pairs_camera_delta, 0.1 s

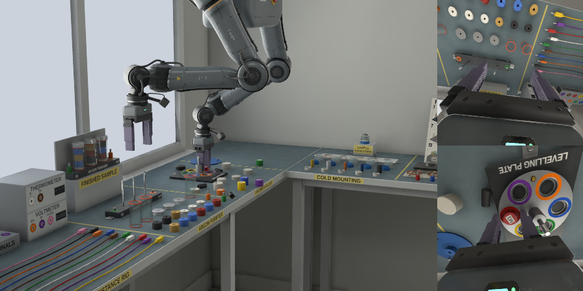R -58 83 2846, 1 98 19, -42 18 -89, 42. L -247 -6 2198, 1 98 19, -42 18 -89, 94. Base. Camera 662, -1 -98 -19

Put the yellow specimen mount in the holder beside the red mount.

R: position x=-1 y=-3 z=-1 rotation rx=+0.1 ry=+0.0 rz=+0.0 | L: position x=+0 y=+0 z=+0 | base forward=+0 left=+0 turn_left=+0.0
